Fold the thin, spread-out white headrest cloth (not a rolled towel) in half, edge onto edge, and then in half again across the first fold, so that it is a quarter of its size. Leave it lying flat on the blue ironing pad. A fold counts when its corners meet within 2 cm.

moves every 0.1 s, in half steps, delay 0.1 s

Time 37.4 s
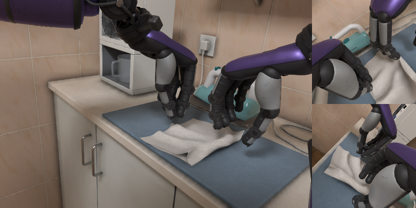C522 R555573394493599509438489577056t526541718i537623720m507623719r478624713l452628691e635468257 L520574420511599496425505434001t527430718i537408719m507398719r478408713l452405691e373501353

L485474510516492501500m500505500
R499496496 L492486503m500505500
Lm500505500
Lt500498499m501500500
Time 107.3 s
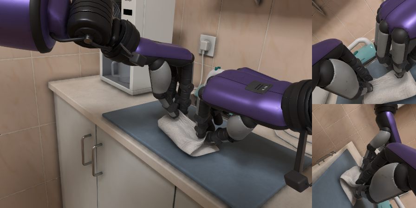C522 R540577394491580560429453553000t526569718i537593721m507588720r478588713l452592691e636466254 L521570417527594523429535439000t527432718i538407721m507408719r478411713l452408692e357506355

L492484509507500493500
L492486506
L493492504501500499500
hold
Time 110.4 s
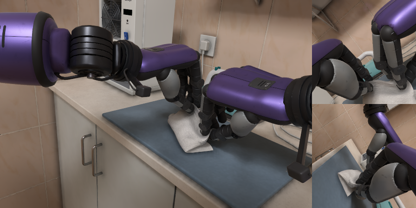C522 R543577397493581559429454554000t527570718i537594721m507588720r478588713l452592691e636466255 L532568422543582538438558447000t527432718i538408721m507408720r478411713l452408692e357527354

R491498494501504501500 L499522496
R491498492501504501500 L493520493500504497500
R493502490500504503500 L487516487
R493502493500504503500 L481512488
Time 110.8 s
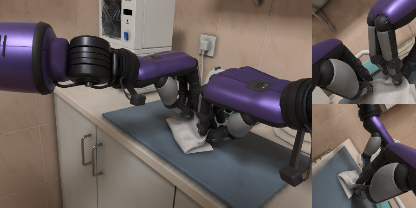C522 R542577397493580560432452556000t527570718i537594721m507588720r478588713l452592691e634463256 L531573422546581536437558449000t527432718i538408721m507408720r478411713l452408692e356530354

R491502492499504501500 L481512485499502501500
R493502490499502501500 L483514486499504504500
R493500490499502501500 L483510489496502507500
R494502492499502501500 L487510487490502510500
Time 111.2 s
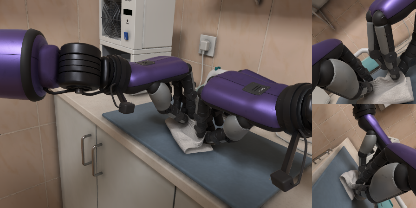C522 R540578395493580560435451558000t527570718i537594721m507588720r478588713l452592691e633462258 L527576420546581536436558450000t527432718i538408721m507408720r478411713l452408692e351533354

R496502493500504503500 L490508487489502511500
R496502493 L489504492490502513500
R494500494499500501500 L491504492492502514500
R496498496499500501500 L493500493492500511500
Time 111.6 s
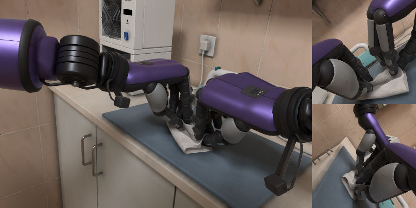C522 R539579394493580560437450560000t527570718i537594721m507588720r478588713l452592691e632461260 L524579418541586530431550448000t527432718i538408721m507408720r478411713l452408692e351523355

L494500494494500509500
L494500497
hold
hold
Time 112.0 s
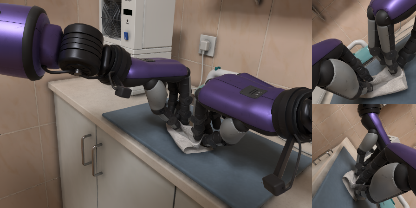C522 R538579394493580559438450560000t527570718i537594721m507588720r478588713l452592691e632461260 L523579417535590526428544446000t527432718i538408721m507408720r478411713l452408692e352515355

hold
hold
hold
L500502494
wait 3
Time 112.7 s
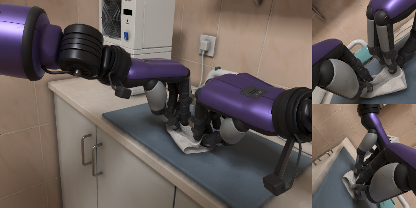C522 R538579394492580559437450560000t527570718i537594721m507588720r478588713l452592691e632461260 L523580417535590526428544446000t527432718i538408721m507408720r478411713l452408692e352516355

hold
Rt502522492i498483494m500495497r500502500l500501500
R500498497499500501500t501507496i499496497m500505498r500510500l499509500
R501500496497502500500t500491499i500508499m500516499r501510499l500511500
Rt500486500i500514500m500519501r500516500l500515500
R501500496t500483501i500517500m500515501r500512500l500511500
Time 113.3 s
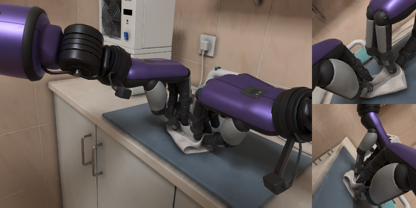C522 R538580394493581558438451561005t527567716i537597720m507599718r479597712l451602691e631461260 L523580417535590526428544446000t527432718i538408721m507408720r478411713l452408692e352516355

R503500497499500501500t500492501i500508499m500506500r499509501l500509500
Rr500504500 L500500497
R500498497i500498499
R499498496499502499500t500501500i500499500
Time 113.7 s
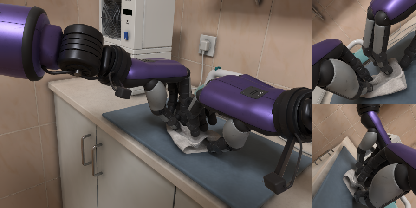C522 R539580394492581557438451561027t527555718i537609719m507608719r478609713l451613691e632461260 L523580417535590526428544446000t527432718i538408721m507408720r478411713l452408692e352516355

hold
hold
hold
hold
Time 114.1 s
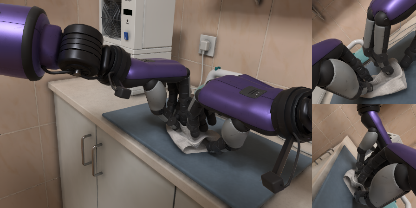C522 R538580394493582557439451562026t526556718i537608719m507608719r478609713l451613691e630459261 L523580417535590526428544446000t527432718i538408721m507408720r478411713l452408692e352516355

hold
R503484497
R504470496496498499500e492490506
R511450494489498497500e482462496
R523436494483500495500e465430493
